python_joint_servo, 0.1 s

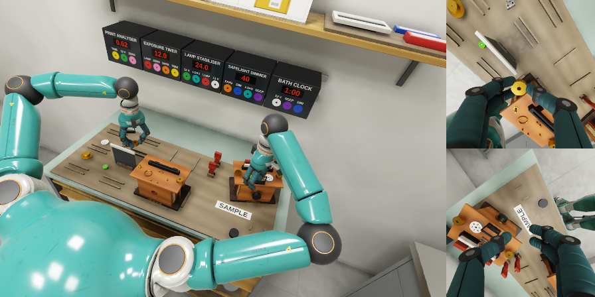R joints 130 97 -72 106 114 -109 -109, 431 -346 227, 0 -1 -100, -89 47 -1, 29, tips 0 -24 145, 12 22 147, -12 22 146. L joints 140 69 -85 108 -62 93 24, 453 139 185, 0 0 -100, 71 -70 0, 15, tips 0 16 144, 12 -16 146, -12 -16 146. Torso joints 378. Base. Camera -101 -327 823, 72 15 -68, 32 -94 13
right.servo_j([2.266, 1.694, -1.265, 1.856, 1.998, -1.907, -1.911])
right.gripper.move(0.029)
right.move_thumb(0.000, -0.024, 0.145)
right.move_index(0.012, 0.022, 0.147)
right.move_middle(-0.012, 0.022, 0.146)
left.servo_j([2.437, 1.201, -1.492, 1.878, -1.090, 1.620, 0.421])
left.gripper.move(0.015)
left.move_thumb(0.000, 0.016, 0.144)
left.move_index(0.012, -0.016, 0.146)
left.move_middle(-0.012, -0.016, 0.146)
torso.move(0.378)
base.move(0.000, 0.000, 0.000)

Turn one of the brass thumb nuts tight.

right.move_index(0.012, 0.022, 0.146)
right.move_middle(-0.012, 0.021, 0.146)
left.servo_j([2.486, 1.159, -1.505, 1.930, -1.053, 1.586, 0.785])
left.gripper.move(0.000)
left.move_thumb(0.000, 0.006, 0.141)
left.move_index(0.012, -0.007, 0.143)
left.move_middle(-0.012, -0.006, 0.143)
